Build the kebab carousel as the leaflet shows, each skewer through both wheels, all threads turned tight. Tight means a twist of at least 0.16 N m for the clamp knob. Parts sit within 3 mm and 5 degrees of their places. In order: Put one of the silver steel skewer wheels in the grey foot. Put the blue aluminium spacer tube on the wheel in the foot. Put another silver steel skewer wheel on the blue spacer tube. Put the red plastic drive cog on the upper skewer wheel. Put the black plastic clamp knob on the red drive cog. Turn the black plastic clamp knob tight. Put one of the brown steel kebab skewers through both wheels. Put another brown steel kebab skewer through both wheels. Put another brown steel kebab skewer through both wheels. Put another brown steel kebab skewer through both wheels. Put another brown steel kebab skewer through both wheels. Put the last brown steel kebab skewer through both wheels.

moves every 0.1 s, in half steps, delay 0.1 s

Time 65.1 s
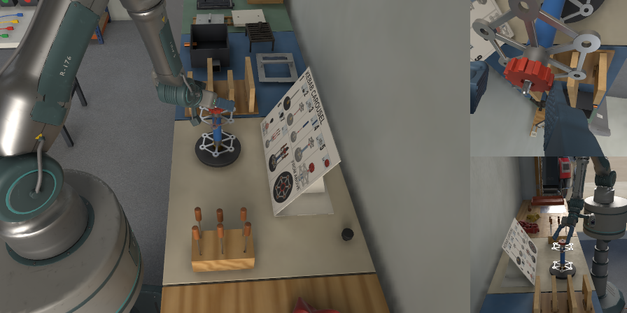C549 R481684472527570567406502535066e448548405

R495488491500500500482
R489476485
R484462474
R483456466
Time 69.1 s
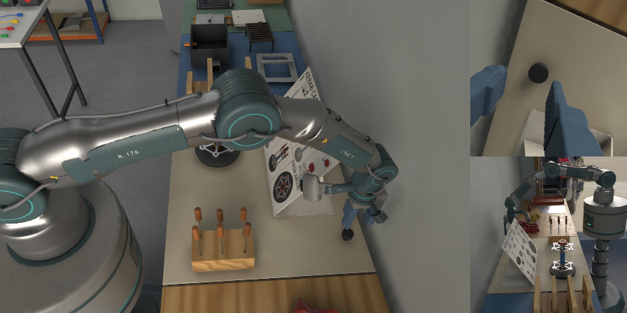C549 R580716377500600499401500485048e503596362

R496532502
R494554501500498500500
R494564501
R492560501500498500500
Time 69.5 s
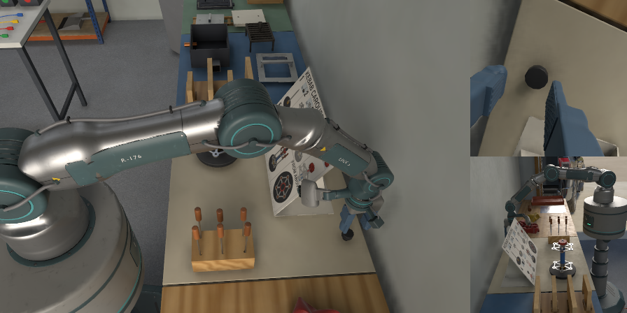C549 R580726377500600499401500484048e504604363

R496546502
R498534500
R498528500
R498514500
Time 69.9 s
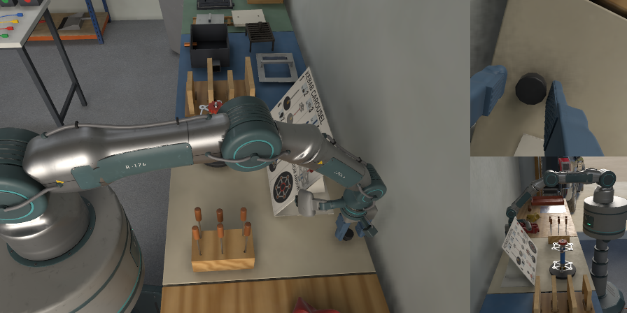C549 R580735377500600499401500484048e505612363

hold
hold
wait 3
R496498502
R496496504
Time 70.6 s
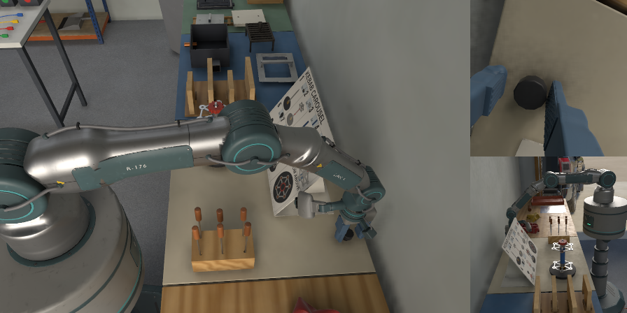C549 R580736377500600499401500484048e505613363

hold
R496496502
hold
hold
R496496500500500500460
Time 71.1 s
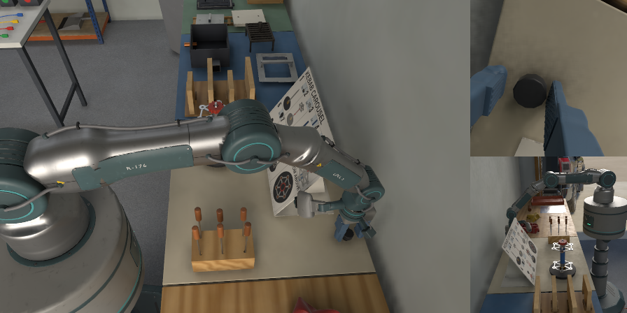C549 R579736377500600499401500484048e505613363

R496496500500500500460
R498496502500500500460
R498498502500500500467
hold
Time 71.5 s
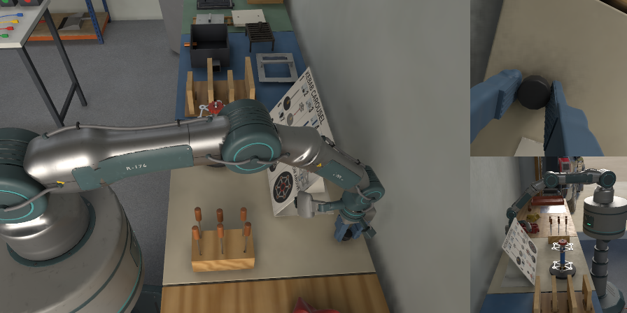C549 R579736377500600499401500484032e505613363

R496496500
hold
hold
R496476502
R494450501
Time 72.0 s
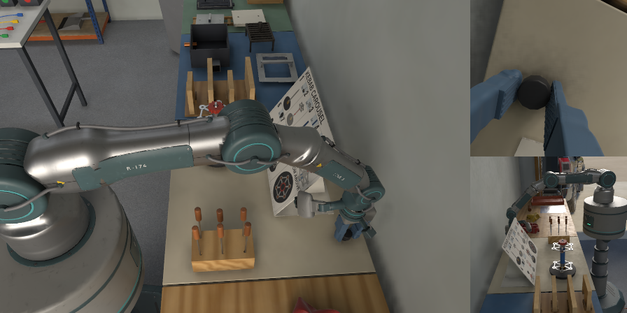C549 R579735377500600499401499484032e505611363

R488420501500498500500
R474404498500496500500
R450402499500494500500
R428412501498492502500
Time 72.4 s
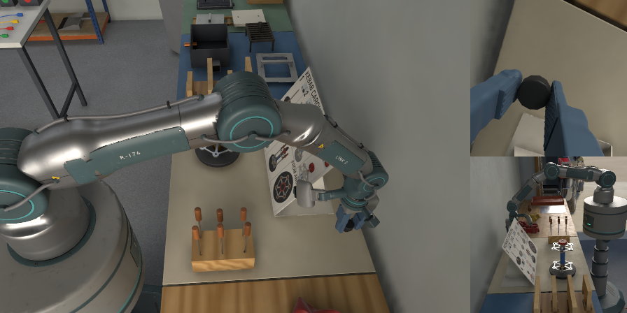C549 R574717377501600499402501481032e502591363

R407428506498490502500
R398442513500488502500
R392456522500486502500
R391464530500486504500
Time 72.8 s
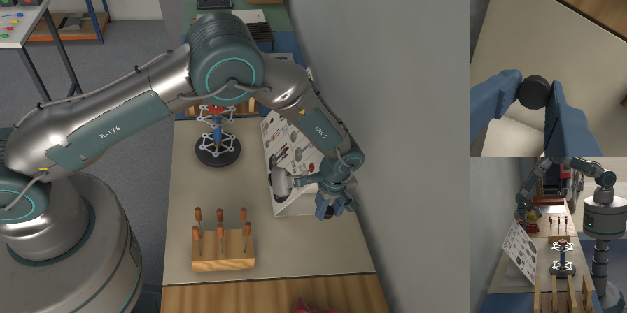C549 R554705380501600499404501473032e492568365

R392470540500484502500
R395472549500484502500
R398472557500484502500
R404470564500484502500
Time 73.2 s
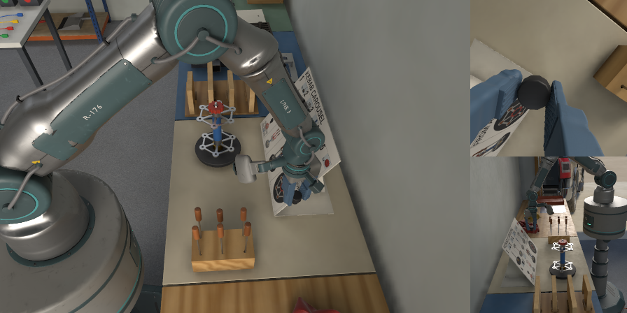C549 R533699389501600499407500463032e482556371

R407470570500482502500
R413470574500482502500
R419468579500482502500
R422466583500482502500
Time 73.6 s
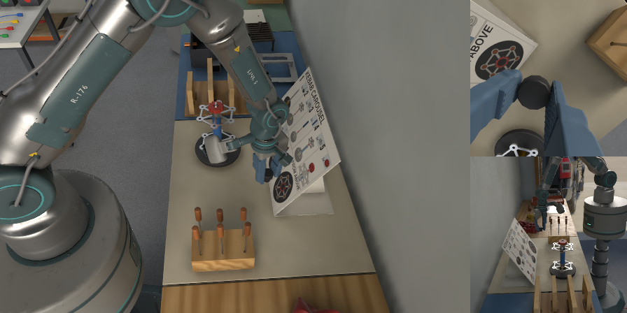C549 R515693404501600498413500451032e470548380

R426466588502482502500
R432464590502482502500
R437464593502482502500
R441462595502482502500
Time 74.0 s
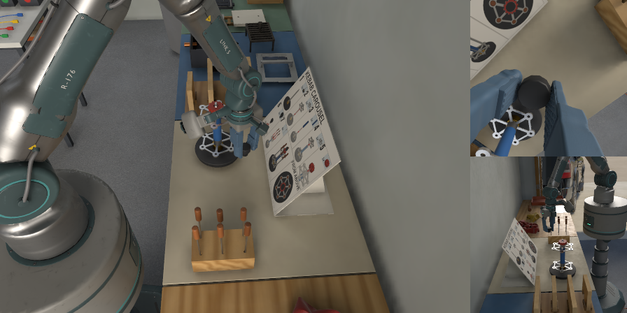C549 R501686423500600498420499440032e459543388

R443464595502482500500
R447462596502480500500
R451462598502480500500
R455464600502480502500
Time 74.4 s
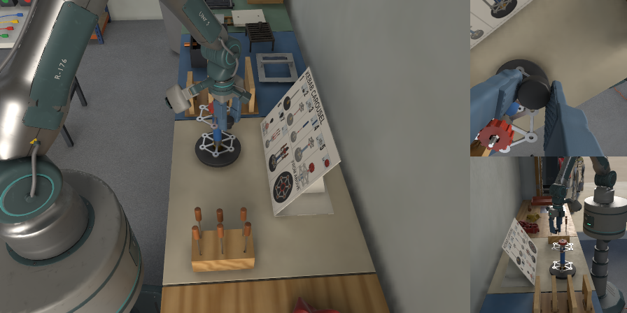C549 R490679443501600498429499430032e449542396

R459472597500480502500
R464480589502480500500
R474494564502482500500
R484504539502486500500
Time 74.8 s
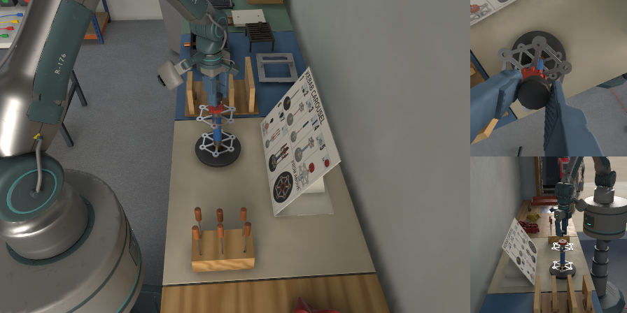C549 R483675462500600498440498420032e445545404

R495506516502492500500
hold
hold
hold
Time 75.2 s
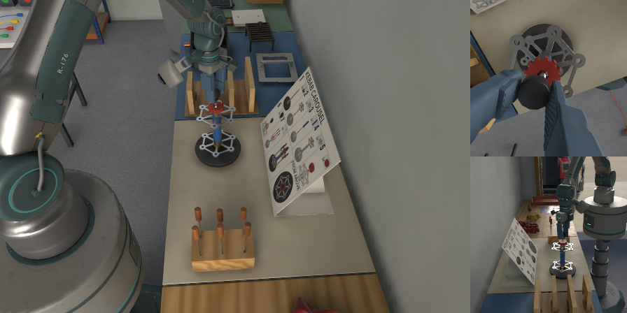C549 R482676464500600499443499418032e445547405

hold
hold
R500498496
R501498494
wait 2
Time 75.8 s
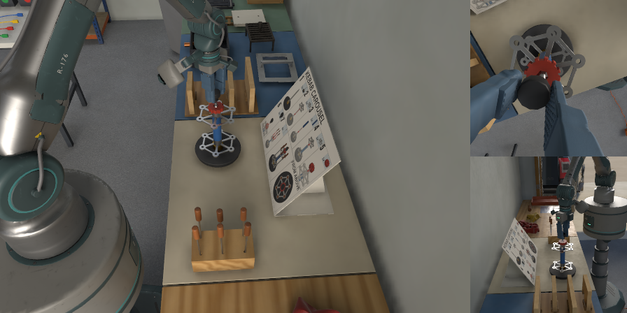C549 R482676464500600499442499418032e445547405

hold
R501498494500498500500
R501500490
R501500488502498498500
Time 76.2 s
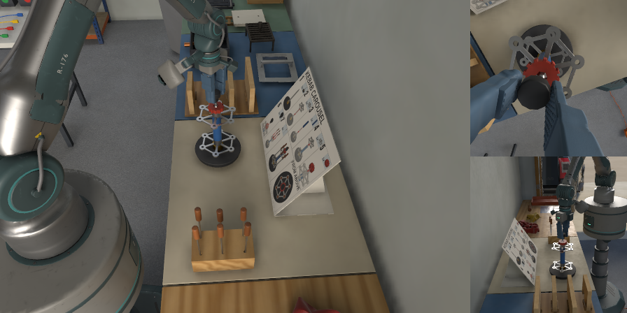C549 R483677463500600498443499418032e445547405

R501502490502498498500
R499504492
R498508496
R500510498
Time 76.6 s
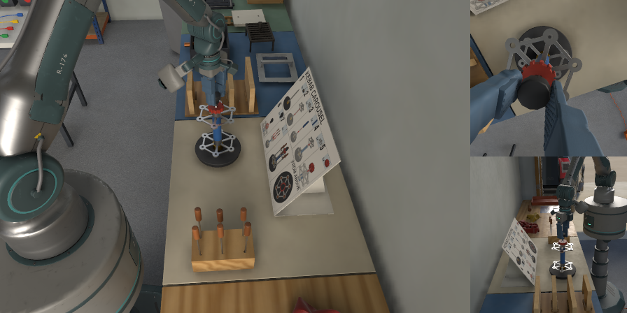C549 R483678462501600499444500417032e445547405

R500508498
R498508496
R498504496502500500500
R498496496500500500500
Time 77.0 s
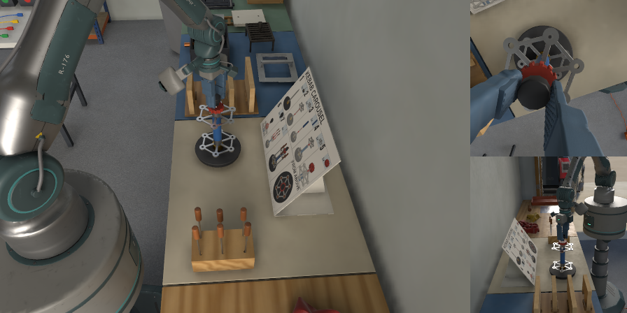C549 R483680462501600500444500417032e446547406

hold
hold
hold
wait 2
R498496498502524500500
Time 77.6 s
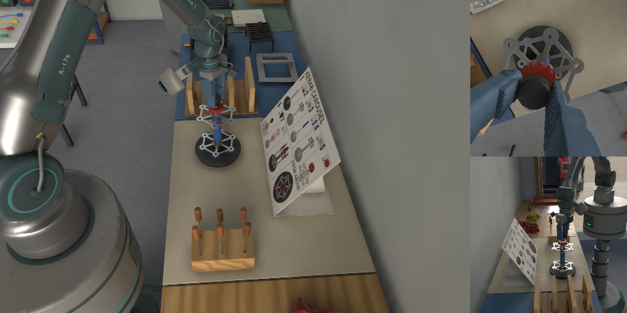C549 R483680462501600499444500417032e446547406

R494496501502552500500
R492496503502580500500
R491496507502598500500
R493496509502608500500
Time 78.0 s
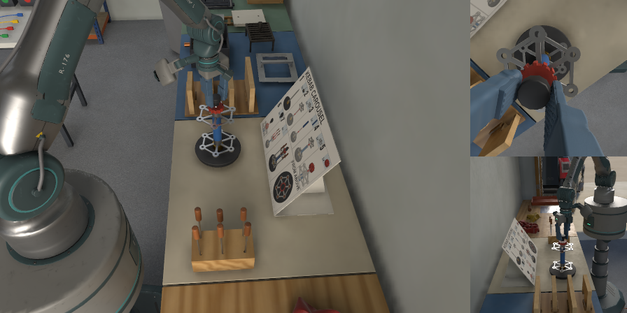C549 R482680464501600499411500455032e445548406

R495496510502612500500
R497496510502612500500
R499496510502612498500
R501496508502612498500
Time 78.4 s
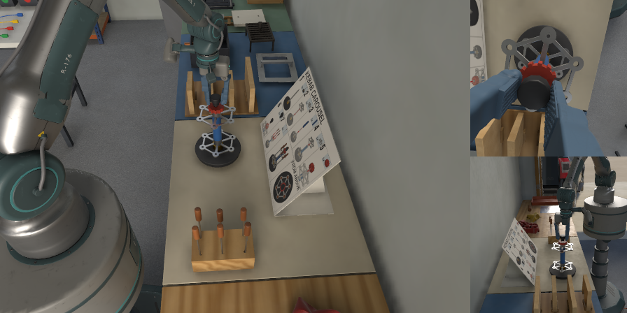C549 R482680467500600499405501532032e445549408

R503496506502608498500
R502496502502582498500
R498496500502556500500
R496496500500542500500
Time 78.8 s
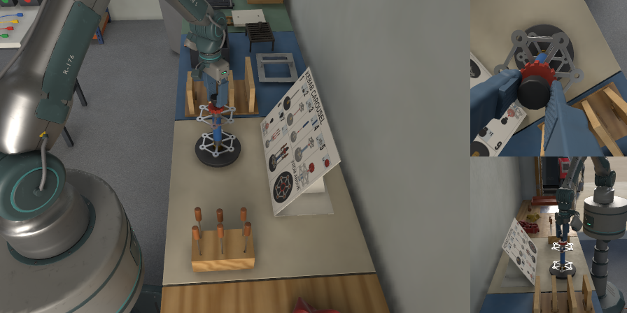C549 R484680469501600500440501580032e445550409

R496496498500538500500
R498496498502538500500
R498498498502538502500
R498496498502538502500
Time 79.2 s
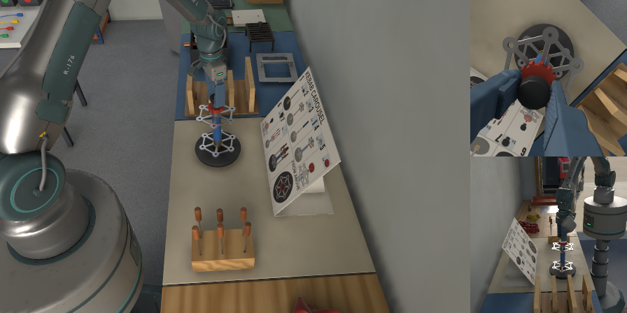C549 R485680469501600500463501593032e446551409

R496496498502538502500
R496496498502540502500
R498496498502540502500
R498498498502538500500
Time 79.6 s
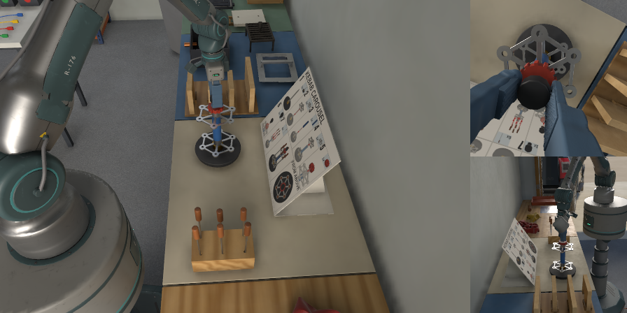C549 R486680469501600499489501599032e446551409

R498498498502542500500
R502498498502568500500
R504498496502596502500
R507498495504610500500
